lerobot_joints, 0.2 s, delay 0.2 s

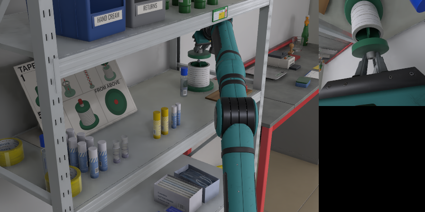R joints 67 36 41 18 61 -26, 541 -950 175, 51 -49 -70, 69 72 0, 25. Base. Camera -65 787 715, 38 -83 -40, -91 -41 0
{"j1.pos": 66.5, "j2.pos": 36.2, "j3.pos": 40.6, "j4.pos": 18.4, "j5.pos": 61.1, "j6.pos": -25.7, "grip.pos": 23, "forward.pos": 0.0, "left.pos": 0.0, "turn_left.pos": 0.0}

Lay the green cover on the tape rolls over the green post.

{"j1.pos": 66.5, "j2.pos": 35.9, "j3.pos": 41.9, "j4.pos": 18.6, "j5.pos": 60.1, "j6.pos": -26.1, "grip.pos": 13, "forward.pos": 0.1, "left.pos": 0.0, "turn_left.pos": 0.0}
